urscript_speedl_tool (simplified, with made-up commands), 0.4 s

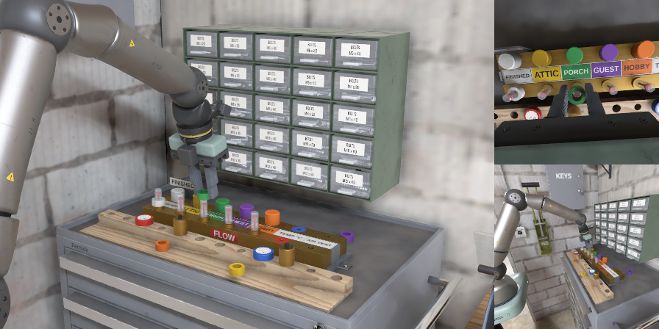R -85 400 1184, 12 98 17, 83 0 -56, 26. Camera 493, 0 28 96, 100 0 0

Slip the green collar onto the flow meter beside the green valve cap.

speedl(in_tool([-0.011, 0.000, 0.047, 0.00, 0.00, 0.00]), a=5)
rq_move(199)
